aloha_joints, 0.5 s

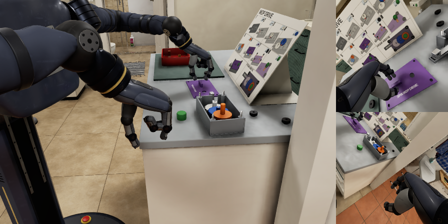R joints 99 54 -95 127 77 -56 32, 451 -107 1006, 0 0 -100, 69 72 0, 27, tips 15 17 124, 15 75 125, 6 43 74, -10 41 66, -21 39 59. L joints 120 108 -125 127 50 -67 54, 399 479 926, 0 0 -100, -90 -44 0, 26, tips 15 -26 125, 24 -67 125, 6 -67 126, -10 -40 66, -21 -39 60. Torso joints 674. Base. Camera 656 -509 1286, -34 83 -45, 93 36 -4
[2.103, 1.876, -2.189, 2.214, 0.874, -1.166, 0.947, 0.27, 0.015, -0.026, 0.125, 0.024, -0.067, 0.125, 0.006, -0.067, 0.126, -0.010, -0.040, 0.066, -0.021, -0.039, 0.060, 1.735, 0.949, -1.665, 2.216, 1.342, -0.976, 0.561, 0.28, 0.015, 0.017, 0.124, 0.015, 0.075, 0.125, 0.006, 0.043, 0.074, -0.010, 0.041, 0.066, -0.021, 0.039, 0.059, 0.674, 0.000, 0.000, 0.000]

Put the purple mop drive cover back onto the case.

[2.064, 1.866, -2.165, 2.213, 0.872, -1.152, 0.962, 0.27, 0.015, -0.026, 0.125, 0.024, -0.068, 0.125, 0.006, -0.067, 0.126, -0.010, -0.040, 0.067, -0.021, -0.039, 0.059, 1.737, 0.948, -1.664, 2.216, 1.344, -0.977, 0.561, 0.28, 0.015, 0.018, 0.124, 0.015, 0.075, 0.125, 0.006, 0.043, 0.073, -0.010, 0.041, 0.066, -0.021, 0.038, 0.059, 0.674, 0.000, 0.000, 0.000]
